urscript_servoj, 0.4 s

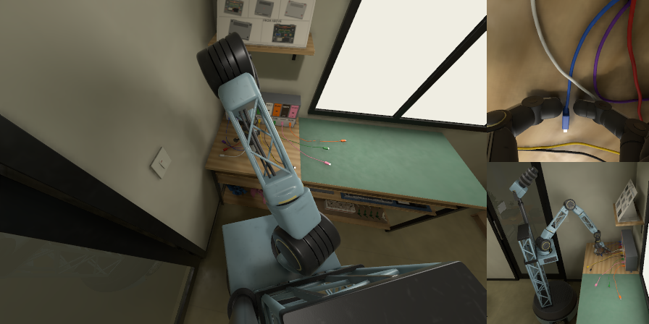R joints -24 48 -27 110 29 26 -26, 692 -11 783, 5 -13 -99, 100 9 4, 13, tips 0 -19 158, 30 125 157, 0 17 160, -30 123 158. Torso joints 485. Base. Camera 11 188 1626, 56 -12 -82, -21 -98 0
servoj([-0.4117, 0.8365, -0.4749, 1.9205, 0.5027, 0.4513, -0.4525])
rq_move(233)
set_thumb([0.000, -0.019, 0.158])
set_index([0.030, 0.125, 0.157])
set_middle([0.000, 0.017, 0.160])
set_ring([-0.030, 0.123, 0.158])
set_torso([0.485])
set_base([0.000, 0.000, 0.0000])

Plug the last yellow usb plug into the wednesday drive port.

servoj([-0.4082, 0.8368, -0.4725, 1.9240, 0.5032, 0.4460, -0.4554])
rq_move(232)
set_middle([0.000, 0.018, 0.160])
set_ring([-0.030, 0.125, 0.156])
set_base([0.000, 0.000, -0.0001])
